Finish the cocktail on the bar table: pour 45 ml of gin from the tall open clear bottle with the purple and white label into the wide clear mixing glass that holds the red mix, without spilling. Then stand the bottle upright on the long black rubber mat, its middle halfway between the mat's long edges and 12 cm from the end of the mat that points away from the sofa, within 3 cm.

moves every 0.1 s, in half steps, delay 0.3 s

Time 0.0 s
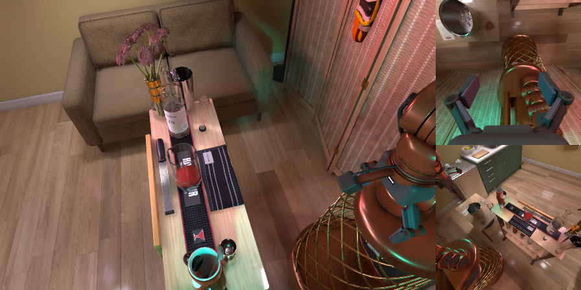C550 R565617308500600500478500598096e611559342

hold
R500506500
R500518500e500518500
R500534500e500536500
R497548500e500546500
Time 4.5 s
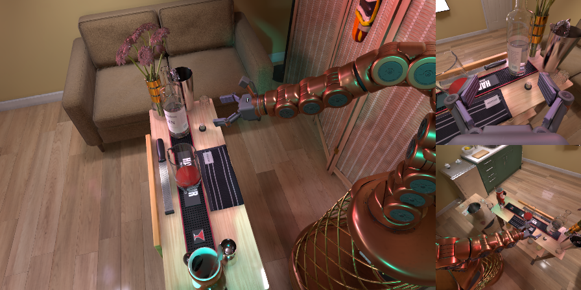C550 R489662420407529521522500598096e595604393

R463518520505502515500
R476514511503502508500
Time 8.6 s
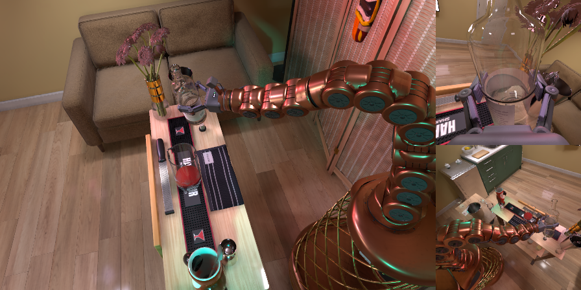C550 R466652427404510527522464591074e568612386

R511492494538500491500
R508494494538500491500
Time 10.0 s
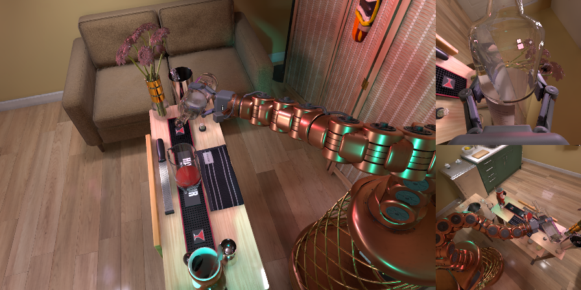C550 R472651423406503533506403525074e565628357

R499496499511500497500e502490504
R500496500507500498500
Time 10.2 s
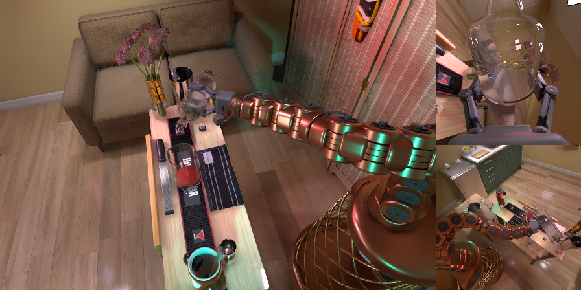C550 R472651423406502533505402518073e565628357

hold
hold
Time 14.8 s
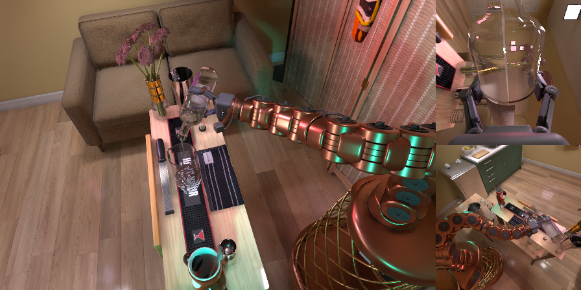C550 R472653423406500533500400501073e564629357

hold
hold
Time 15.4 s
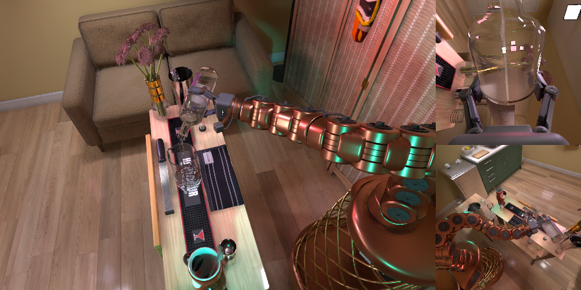C550 R472653423406500533500400501073e564629357

R501486501489500503500
R501490499493500502500
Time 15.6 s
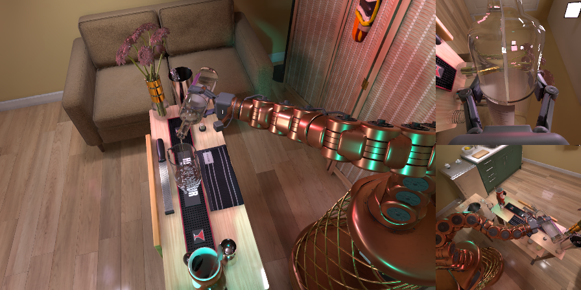C550 R472652423406500534501400505073e565628358

R501492499496500502500
hold
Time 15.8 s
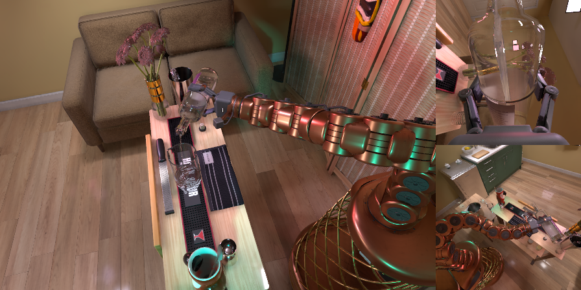C550 R472651423406501534503401511073e566625359

hold
R500496500
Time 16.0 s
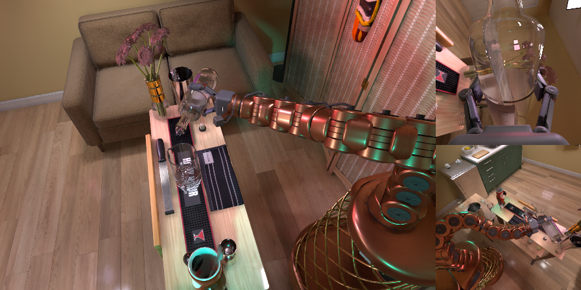C550 R472650423406502534503401514073e566624360

hold
hold
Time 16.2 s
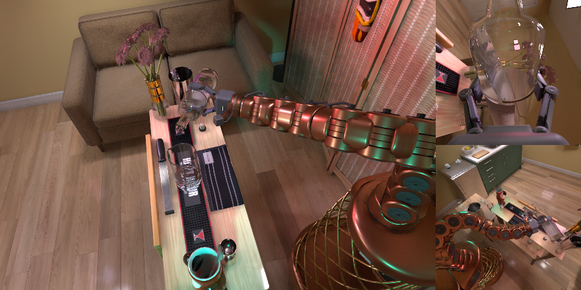C550 R472650423406501534504401515073e566623360

hold
hold
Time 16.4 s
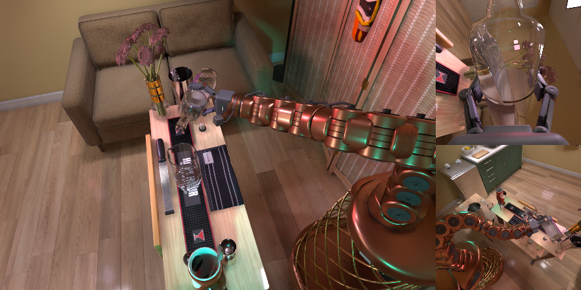C550 R472650423406501534504401515073e566623360

hold
hold
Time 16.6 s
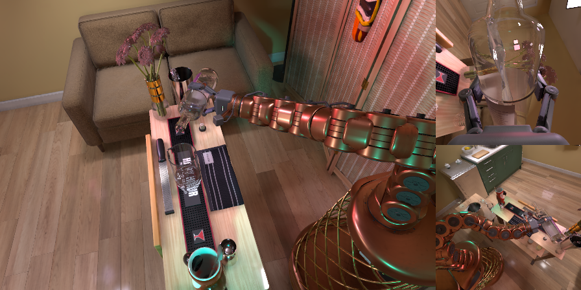C550 R472650423406501534504401515073e566623360

R500492500497500500500
R501486501492498500500
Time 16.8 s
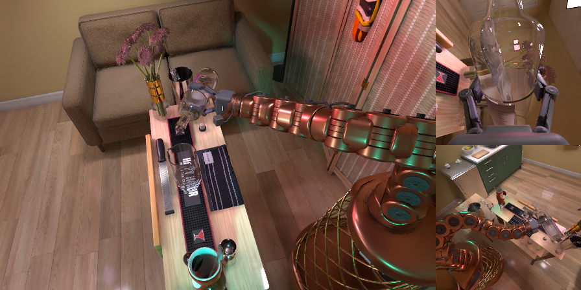C550 R472650423406501534504401515073e566623360

R503478500483498504500
R503474500475500507500
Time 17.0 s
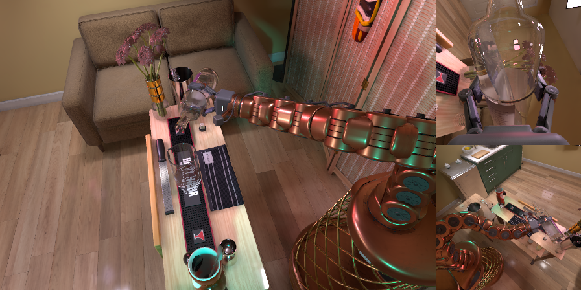C550 R472650423406501534504401515073e566623360

R501472499471500508500
R501472499469500507500
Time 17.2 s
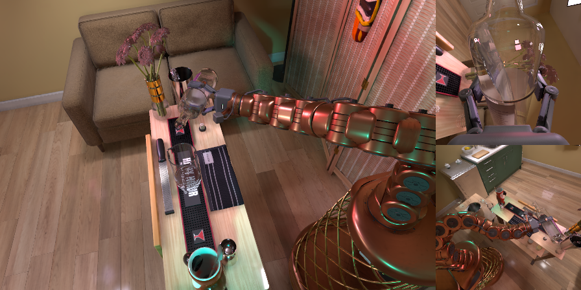C550 R472649423406503533505402521073e567621362

R501472496469498507500
R501472493469498507500
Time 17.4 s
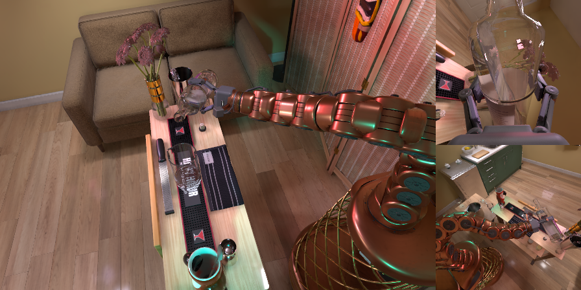C550 R472646423406503533508406532073e569617364

R501474493469498507500
R500472489469496507500
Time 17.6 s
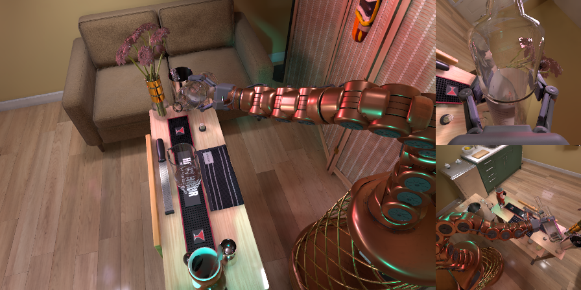C550 R472643423405505532510411544073e572612368

R499470486468494508500
R499470486468496508500
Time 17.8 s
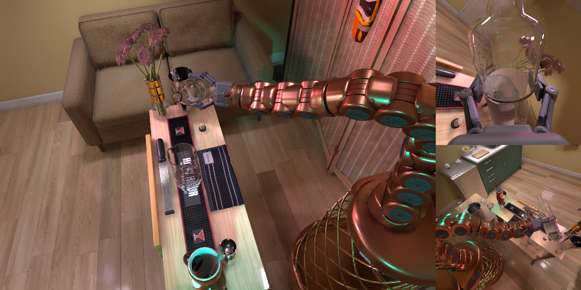C550 R472641422405507531513418555073e575608372

R499470483469496507500
R498468482469494507500
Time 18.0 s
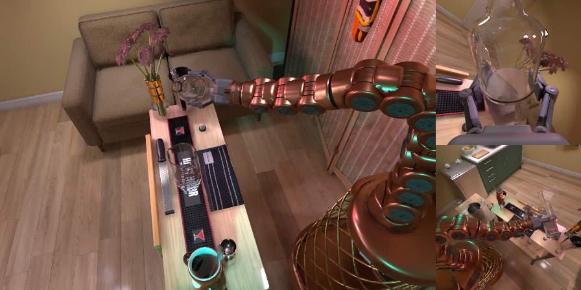C550 R472639421405508529514426566073e577605376

R499468480469494507500
R499472477468492506500
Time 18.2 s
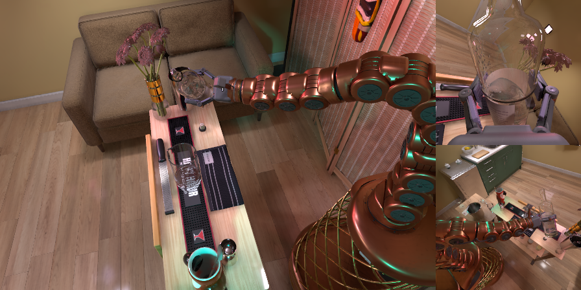C550 R472636420404509527515436575073e580603380

R499472469468492506500
R498476463468492506500
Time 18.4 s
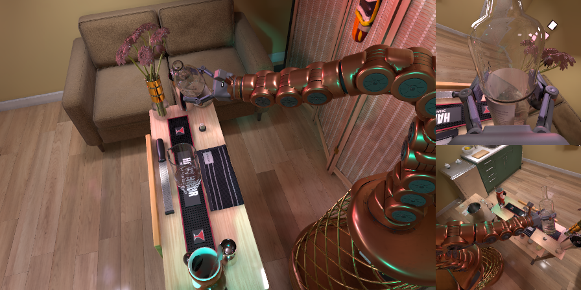C550 R472633418403509524515447583073e583601384

R497476451469488504500
R499478439469486504500
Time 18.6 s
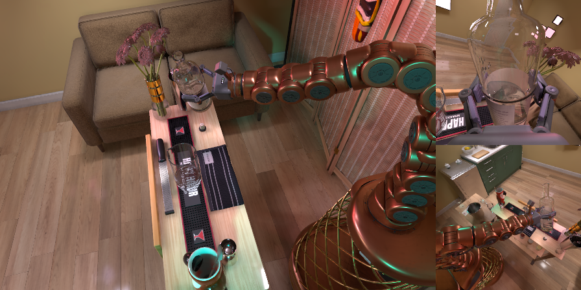C550 R471630415402510520514459590073e586600389

R498484419473482503500
R499488401476480502500
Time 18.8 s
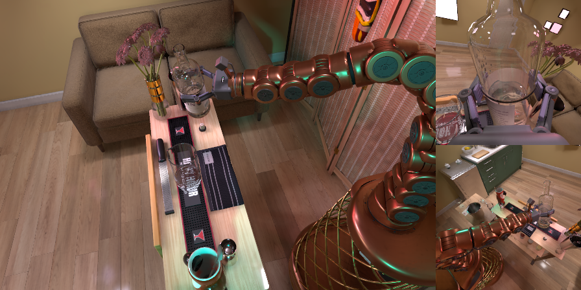C550 R471628410402510515512471595073e588600391

R498492392480478501500
R501494390486478501500
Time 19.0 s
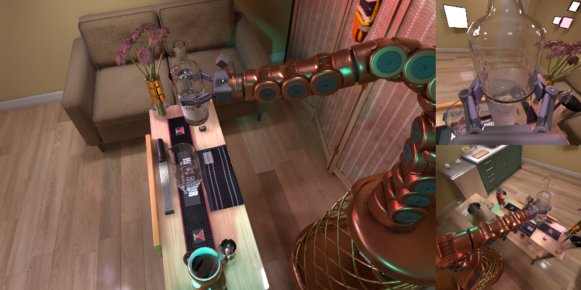C550 R471626403401511509507482598073e590600394

R501496390492478500500
R500498388496478499500
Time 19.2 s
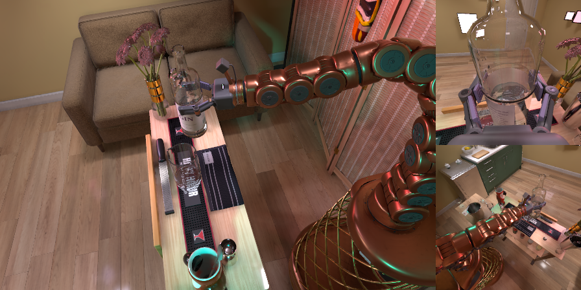C550 R471626392401511500499492600073e591601394

R500502388499476499500
R501508390500476500500
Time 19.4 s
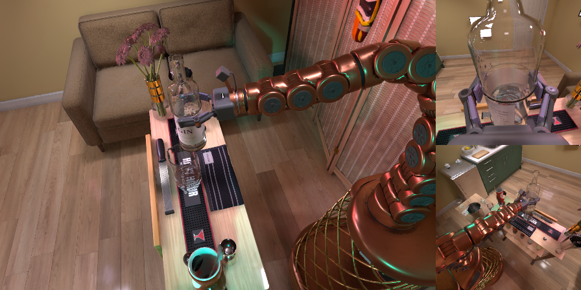C550 R471625380401511492492497600073e591601393

R501520392500478500500
R502538401500480500500
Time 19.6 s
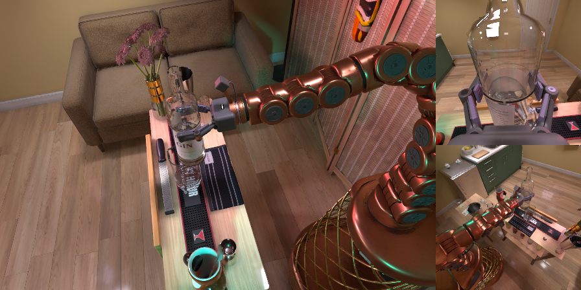C550 R470626368402511484484499599073e590601390

R502564423503486500500
R502586450503490500500
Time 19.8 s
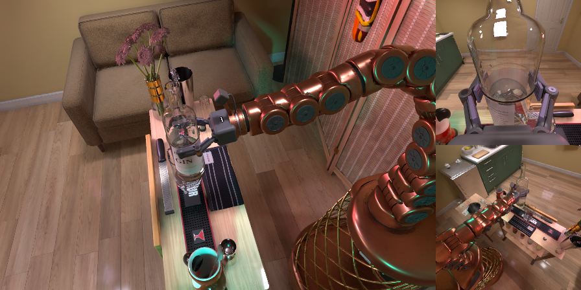C550 R470627357404511476476499597073e588603389

R503600473
R504604490
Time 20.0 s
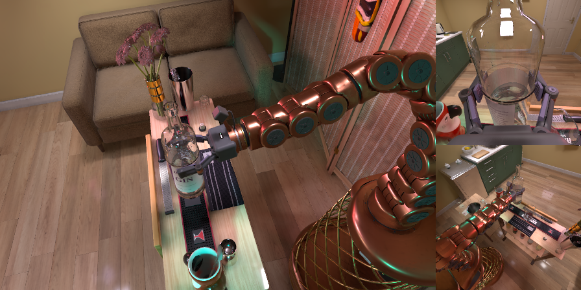C550 R470632347405510470470499595073e584605387

R503604494
R500590500
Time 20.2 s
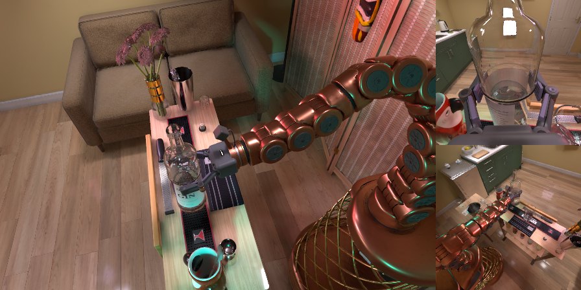C550 R470642342406510468467499595073e581609385

R503574500
R501554501
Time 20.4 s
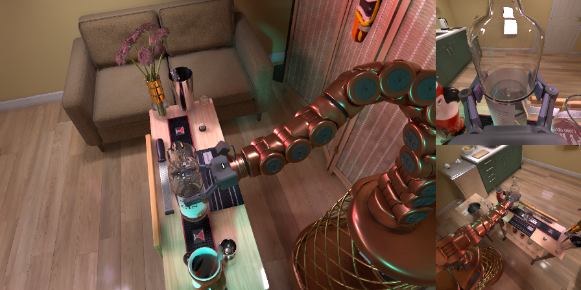C550 R471653341406510467467498594073e577614386

R501534501501500499500
R500518500
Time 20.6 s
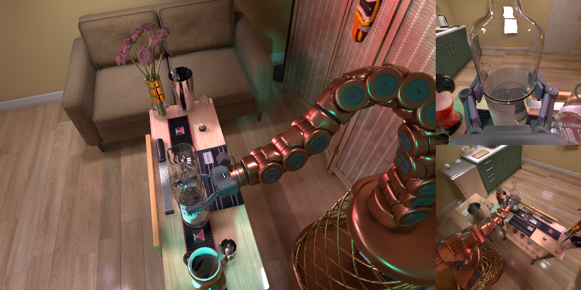C550 R471663341406510467467498594073e573619386

R501508499
hold
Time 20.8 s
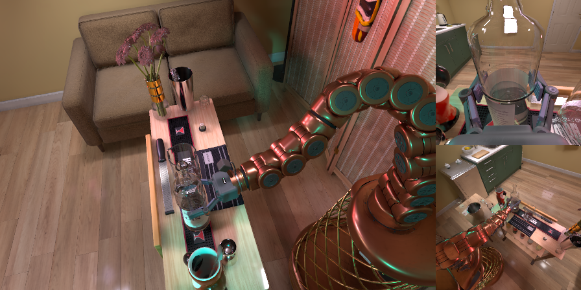C550 R471668341406511467467498594073e570623386

hold
hold
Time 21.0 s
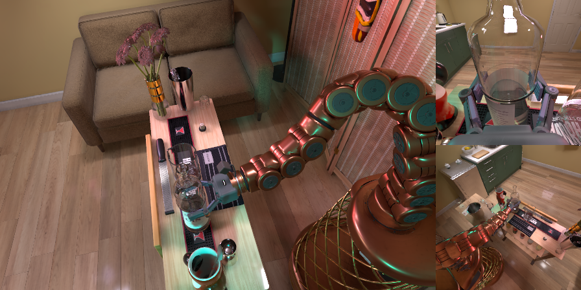C550 R471670341406510467467498594073e569624386

R500502500499500499522
hold
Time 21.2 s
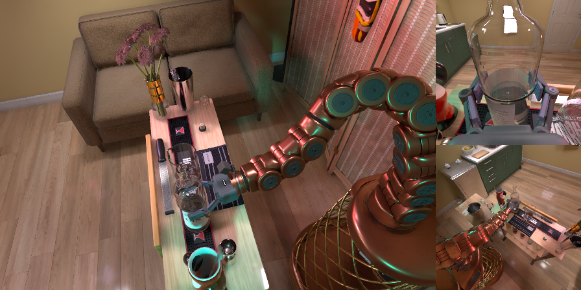C550 R471670341406510467467498594073e569624386

hold
R501502499
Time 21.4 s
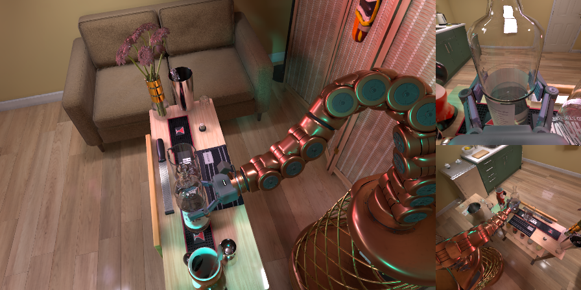C550 R471670341406510467467498594073e569624386

hold
hold
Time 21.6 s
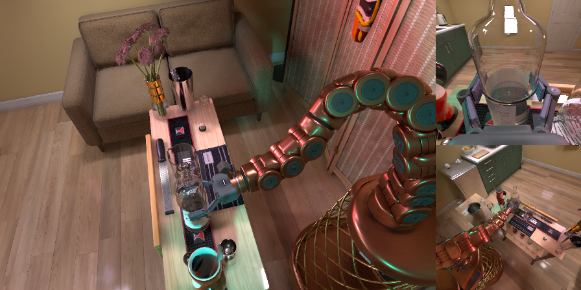C550 R471670342406510467467499594080e569625387

hold
R509498502
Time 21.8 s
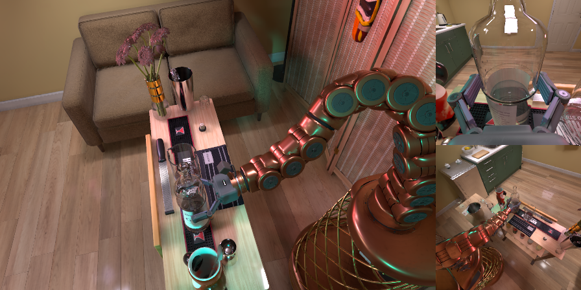C550 R471670341406511467467499594095e569624386

R519496506
R534494513501500499500
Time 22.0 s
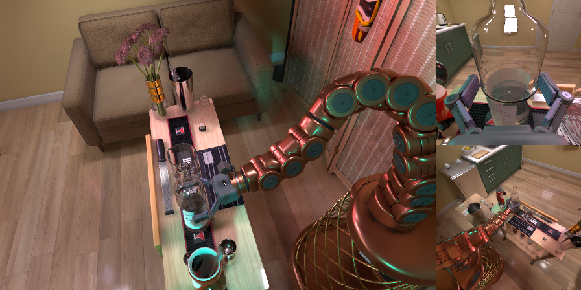C550 R471670341406511467467499594096e569624386

R550490519501500496500
R568478527502500489500
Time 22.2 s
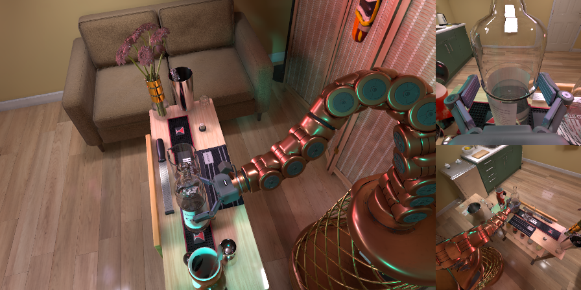C550 R472670342406511467467499594096e570624387

R576472529505498483500
R572468525506498481500
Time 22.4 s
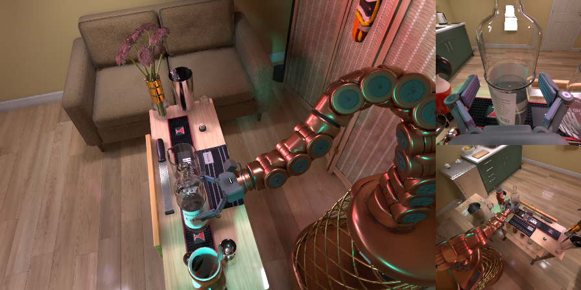C550 R477670343406512467467499594096e572623388

R559474522506500479500
R540478515505500483500
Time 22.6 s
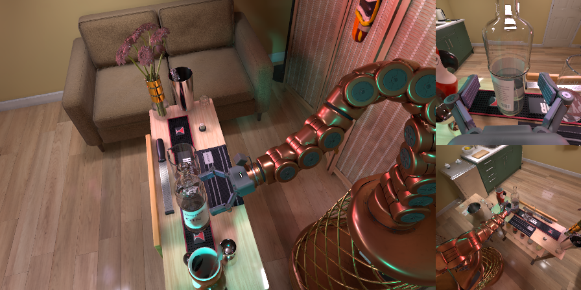C550 R484667346407516468467499594096e580619390

R523484510502500489500
R509490505501500493500
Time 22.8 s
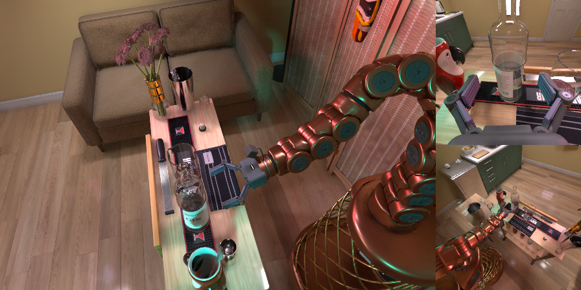C550 R492664349408524468467499594096e590614391

hold
hold
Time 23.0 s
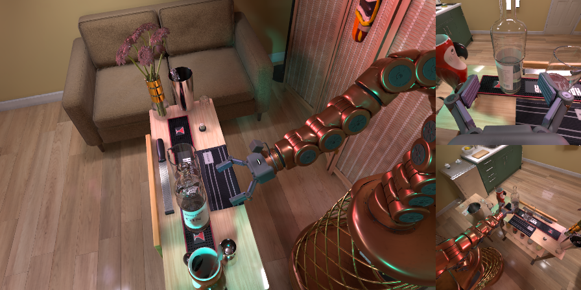C550 R496662350410529469467500594096e597610391

hold
hold
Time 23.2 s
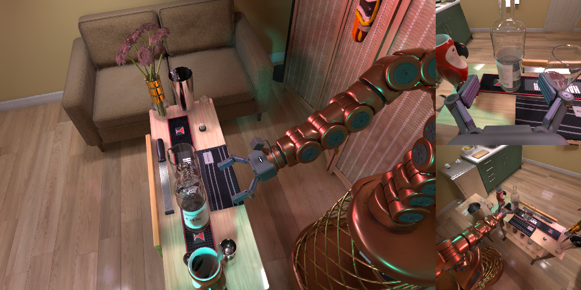C550 R497662350410531469467500594096e599609391

hold
hold
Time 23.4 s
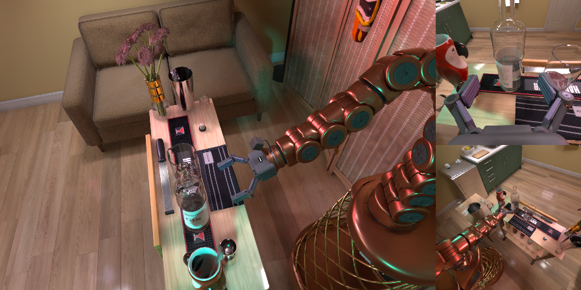C550 R497662350410531469467500594096e599609391

hold
hold
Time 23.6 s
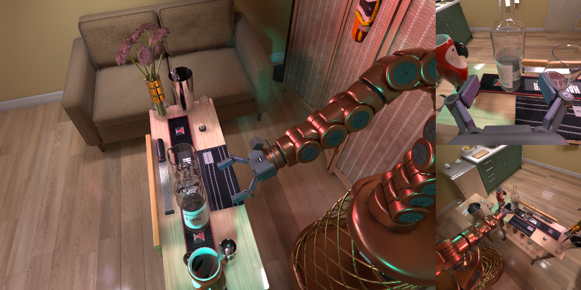C550 R497662350410531469467500594096e599609391

hold
hold
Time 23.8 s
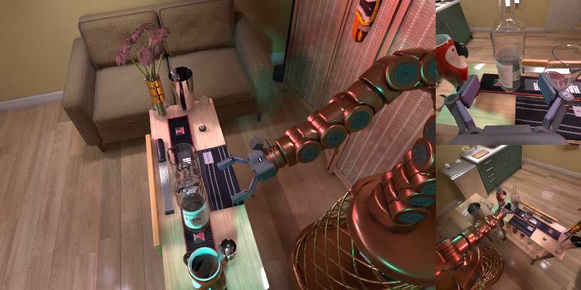C550 R497662350410531469467500594096e599609391

hold
hold
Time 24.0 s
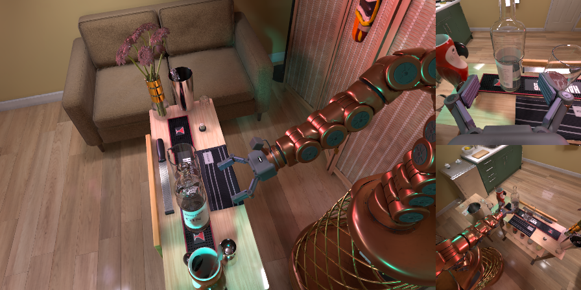C550 R497662350410531469467500594096e599609391

hold
hold
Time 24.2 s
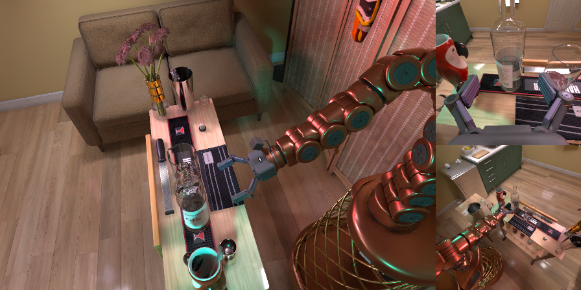C550 R497662350410531469467500594096e599609391

hold
hold
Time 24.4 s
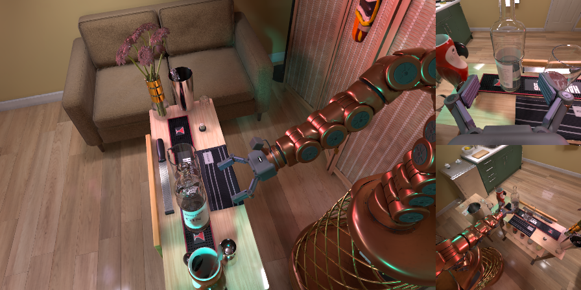C550 R497662350410531469467500594096e599609391

hold
hold
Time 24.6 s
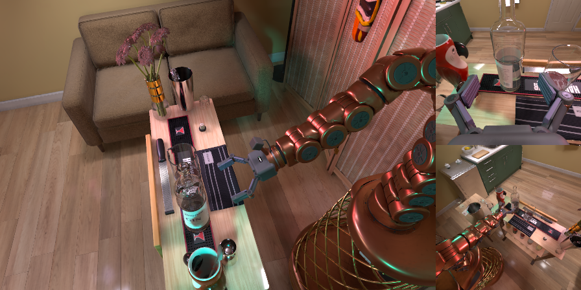C550 R497662350410531469467500594096e599609391

done
